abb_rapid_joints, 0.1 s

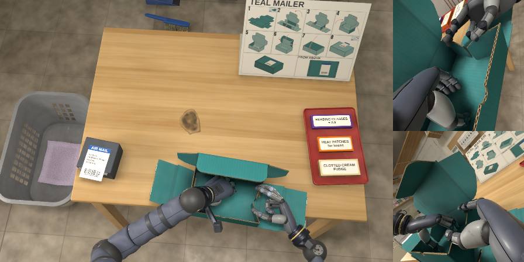R joints -22 13 11 109 108 -51 -14, 402 -156 810, 14 98 -10, 98 -12 18, 58, tips 26 34 125, 24 105 125, 7 110 125, -10 41 66, -22 39 59. L joints 27 15 -52 110 26 -76 7, 437 -44 758, 4 1 -100, -61 79 -1, 52, tips 14 -12 124, 21 -79 126, 4 -81 125, -12 -82 121, -28 -84 109. Torso joints 627. Base. Camera 95 11 2124, 39 3 -92, 5 -100 -1
T_ROB_R: MoveAbsJ [-21.9,12.7,10.5,108.8,108.3,-51.1,-14.0], vmax, fine, tool0;
T_ROB_R: g_MoveTo 58.1;
T_ROB_R: Set_thumb [26.2,34.1,125.2];
T_ROB_R: Set_index [24.0,104.8,124.6];
T_ROB_R: Set_middle [6.8,109.6,125.0];
T_ROB_R: Set_ring [-9.8,40.6,66.1];
T_ROB_R: Set_little [-21.6,38.7,59.4];
T_ROB_L: MoveAbsJ [26.8,14.7,-51.7,110.2,25.7,-76.2,7.2], vmax, fine, tool0;
T_ROB_L: g_MoveTo 52.5;
T_ROB_L: Set_thumb [13.8,-12.2,124.3];
T_ROB_L: Set_index [20.5,-78.6,125.6];
T_ROB_L: Set_middle [3.7,-80.8,124.8];
T_ROB_L: Set_ring [-12.4,-82.3,121.5];
T_ROB_L: Set_little [-27.6,-84.3,109.4];
Set_torso [626.8];
Set_base [0.0,0.0,0.0];

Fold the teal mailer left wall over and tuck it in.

T_ROB_R: MoveAbsJ [-21.6,12.9,10.2,108.2,107.8,-50.7,-13.2], vmax, fine, tool0;
T_ROB_R: g_MoveTo 76.9;
T_ROB_R: Set_thumb [27.2,21.1,127.1];
T_ROB_R: Set_index [23.9,105.0,124.5];
T_ROB_R: Set_middle [0.8,125.6,120.0];
T_ROB_R: Set_little [-21.2,39.3,59.1];
T_ROB_L: MoveAbsJ [25.8,15.2,-51.8,109.2,25.5,-74.0,6.6], vmax, fine, tool0;
T_ROB_L: g_MoveTo 52.8;
T_ROB_L: Set_thumb [14.8,-13.4,124.4];
T_ROB_L: Set_index [20.6,-81.2,125.8];
T_ROB_L: Set_middle [3.7,-81.0,124.8];
T_ROB_L: Set_ring [-12.5,-82.1,121.5];
Set_torso [625.8];
